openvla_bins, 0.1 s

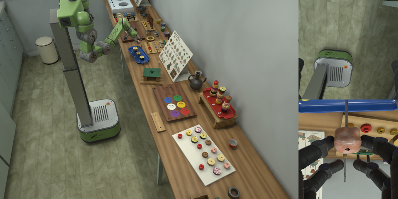R -98 -567 2136, 52 41 75, -42 -65 64, 29, tips 18 -23 147, 18 22 147, -18 14 144, -18 -14 144. L -701 -897 2488, 0 70 71, 93 -26 26, 126, tips 18 74 147, 18 -74 147, -18 -74 147, -18 74 147. Base. Camera 2141, 0 -70 -71

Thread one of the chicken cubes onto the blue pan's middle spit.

128 139 139 128 128 128 29 128 128 128 128 128 128 128 128 128 128 128 128 128 128 128 128 128 128 255 128 128 128 128 128 128 128 128 128 128 128 128 128 128 128
